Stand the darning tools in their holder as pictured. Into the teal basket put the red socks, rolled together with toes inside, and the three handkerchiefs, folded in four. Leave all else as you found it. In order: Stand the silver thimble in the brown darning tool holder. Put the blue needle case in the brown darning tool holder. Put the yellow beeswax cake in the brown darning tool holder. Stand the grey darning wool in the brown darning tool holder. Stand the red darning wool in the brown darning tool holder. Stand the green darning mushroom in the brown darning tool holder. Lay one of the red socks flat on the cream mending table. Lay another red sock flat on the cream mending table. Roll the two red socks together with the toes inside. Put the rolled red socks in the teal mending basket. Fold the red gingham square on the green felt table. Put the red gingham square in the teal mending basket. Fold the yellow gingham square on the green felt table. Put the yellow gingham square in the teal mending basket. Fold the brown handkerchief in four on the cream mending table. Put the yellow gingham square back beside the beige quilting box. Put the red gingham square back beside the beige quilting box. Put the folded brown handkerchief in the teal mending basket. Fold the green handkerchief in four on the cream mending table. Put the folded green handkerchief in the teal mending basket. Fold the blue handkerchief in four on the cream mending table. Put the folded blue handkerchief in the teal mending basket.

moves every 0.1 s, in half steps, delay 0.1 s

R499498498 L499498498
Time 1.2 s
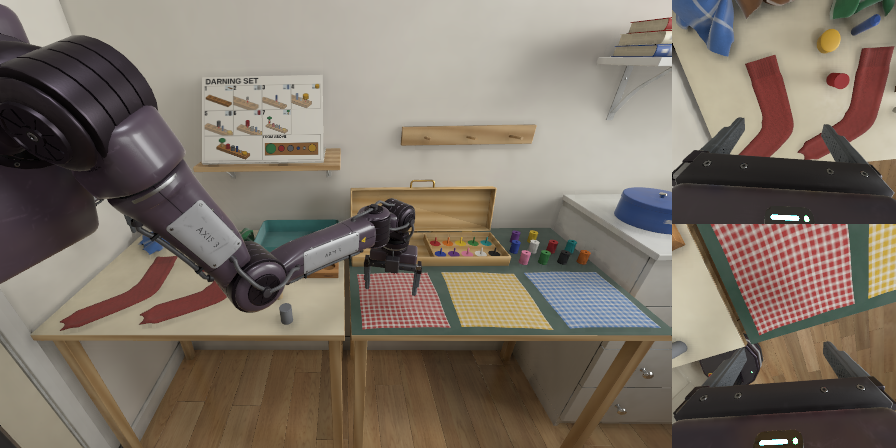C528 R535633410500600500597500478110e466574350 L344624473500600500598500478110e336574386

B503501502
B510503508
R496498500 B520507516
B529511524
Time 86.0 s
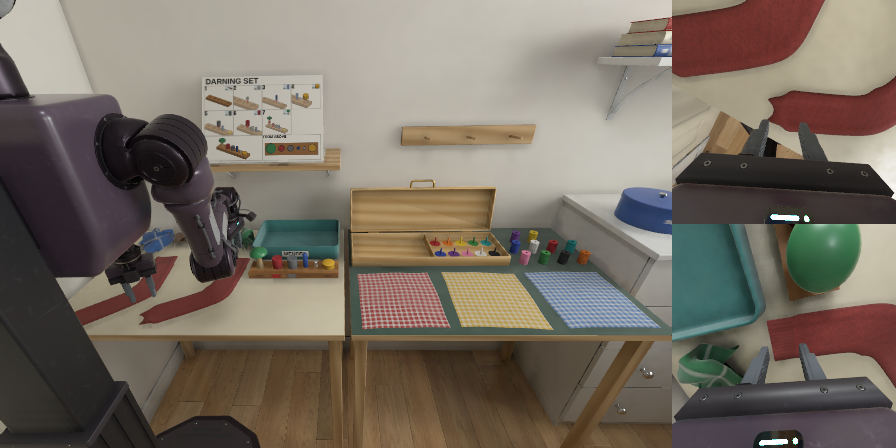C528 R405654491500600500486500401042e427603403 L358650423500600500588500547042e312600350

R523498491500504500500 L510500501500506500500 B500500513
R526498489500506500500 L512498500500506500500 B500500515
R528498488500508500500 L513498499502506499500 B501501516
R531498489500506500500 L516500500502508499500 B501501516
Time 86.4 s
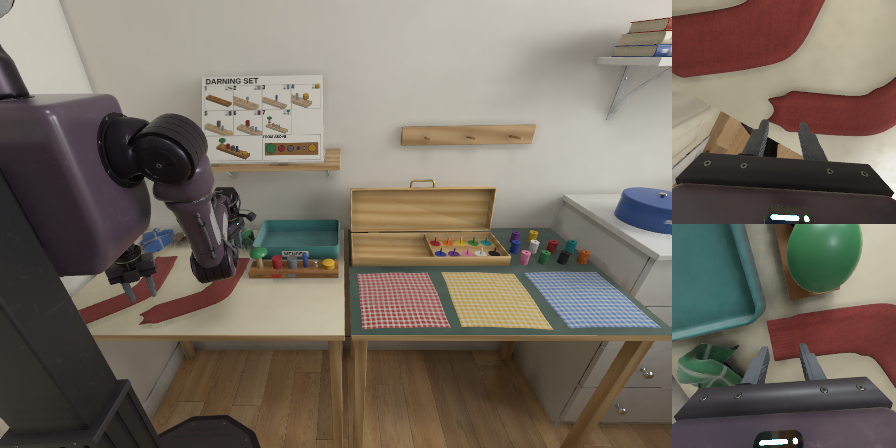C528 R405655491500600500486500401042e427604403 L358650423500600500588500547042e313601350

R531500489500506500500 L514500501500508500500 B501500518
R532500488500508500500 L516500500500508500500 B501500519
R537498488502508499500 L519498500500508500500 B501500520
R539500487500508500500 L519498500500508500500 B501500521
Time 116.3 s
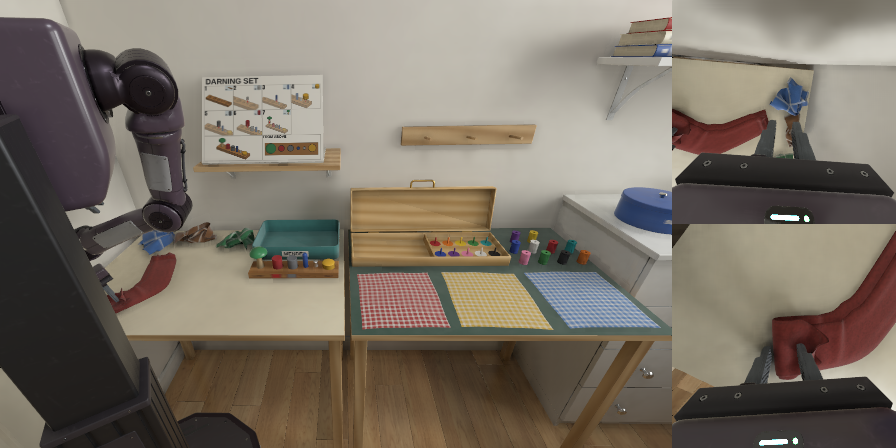C528 R320665433514598516564479574036e397578423 L300605484501587550501450587022e316580370

R509498507
R507498508
hold
hold
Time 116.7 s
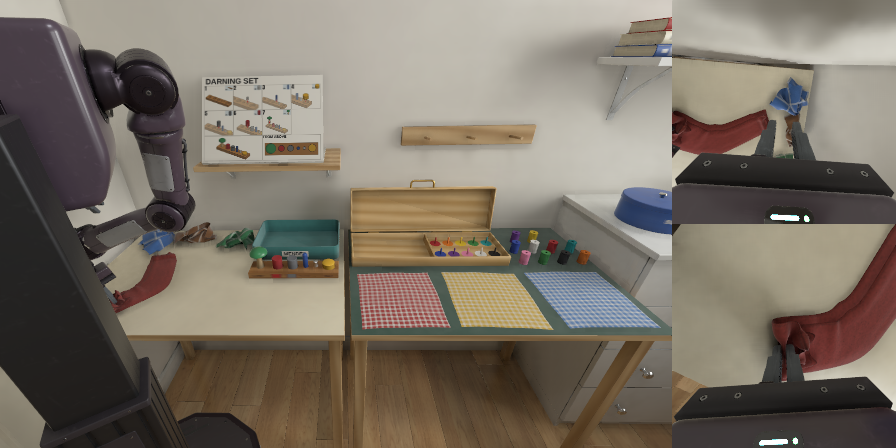C528 R321665434514598516564479574006e398579424 L301605484501587550501450587022e316580370

hold
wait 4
R502490499488498512500
R503482501477496520500
R508478505474496522500
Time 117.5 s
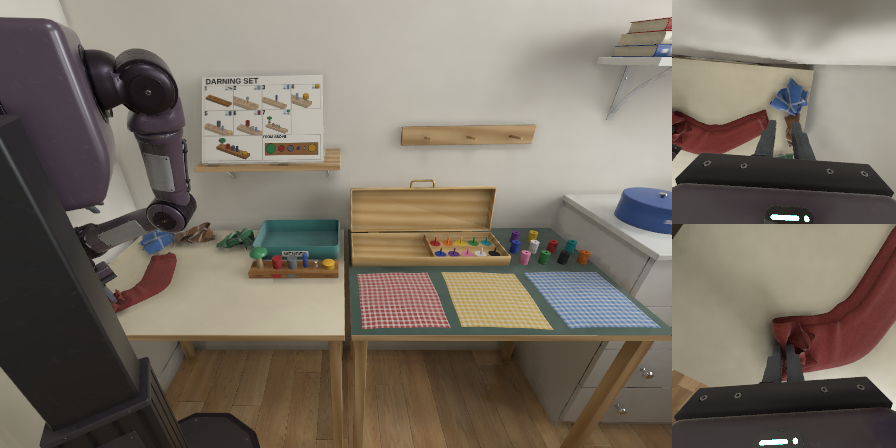C528 R321664434510599513564484575006e401579423 L300605484501587550501450587022e316580370

R509478507474496522500
R510480508473496521500
R509482511474496520500e501502462
R510484513474496520500
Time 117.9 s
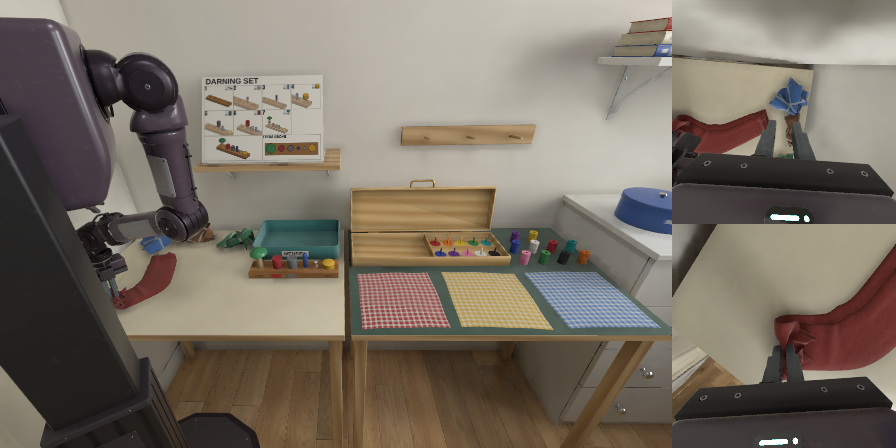C528 R323660436494600492562510578006e408581414 L301605484501587550501450587022e316580370

R511488514473496521500
R515492514473496521500
R515494514473498521500e457494502
R514500515472496519500e460494531
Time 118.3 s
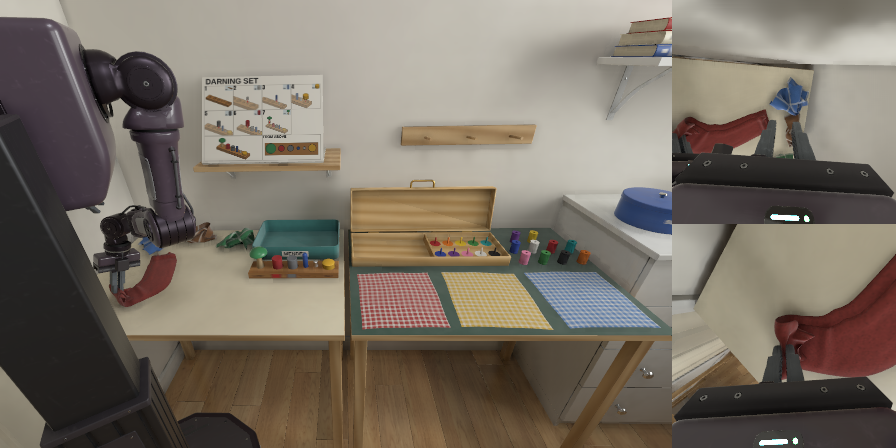C528 R325657440479594473556535575006e404581407 L301605484501587550501450587022e316580370

R512502516472496519500e464492554
R510504513472496519500e471490566
R509506511472496519500
R510510508472494519500
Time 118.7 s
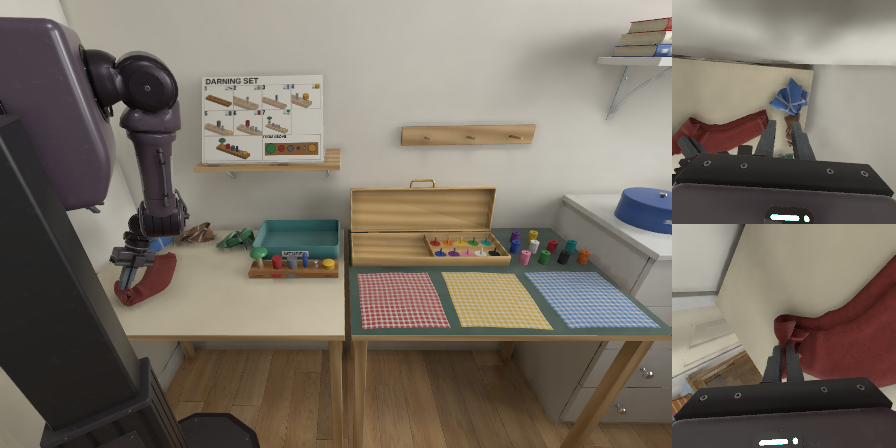C528 R328658443467582453547557567006e396579416 L301605484501587550501450587022e316580370

R510512508472496519500
R506512506475498517500
R505514504480498514500e489462588
R503512498484498512500e491462575
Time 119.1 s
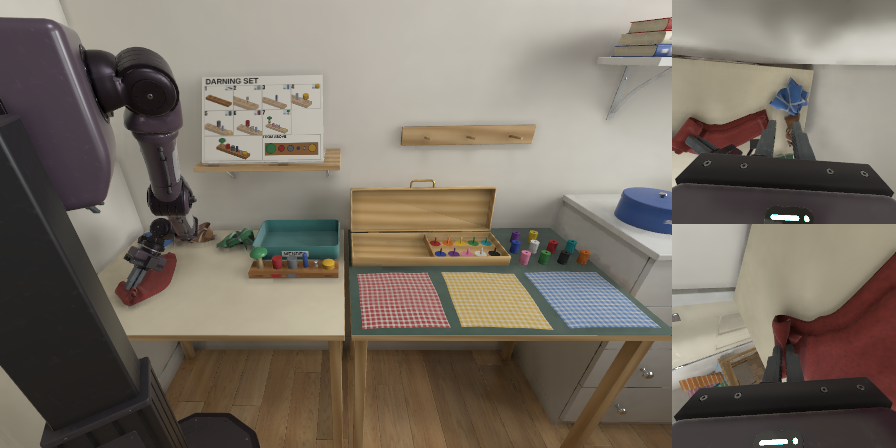C528 R329661445458565437536576554006e394574435 L301605484501587550501450587022e316580370

R500502493490498506500
hold
hold
hold
